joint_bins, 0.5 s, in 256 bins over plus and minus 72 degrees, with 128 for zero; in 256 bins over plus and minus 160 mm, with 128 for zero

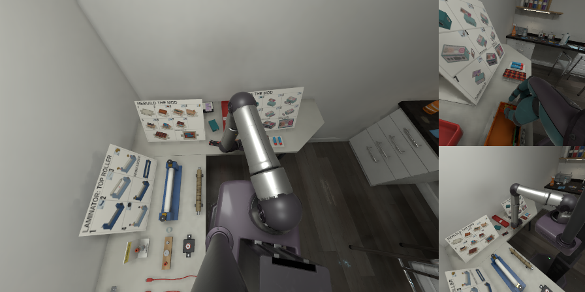R joints -24 83 7 93 81 -59 32, 516 67 863, 51 -7 -86, 12 -98 14, 8, tips 15 30 124, 15 63 125, 6 43 74, -10 40 66, -21 39 59. Torso joints 906. Base. Camera 5 165 1771, 45 7 -89, 16 -99 0

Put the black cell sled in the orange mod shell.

128 127 128 128 128 128 128 20 128 128 128 128 128 128 128 128 128 128 128 128 128 128 128 128 128 128 128
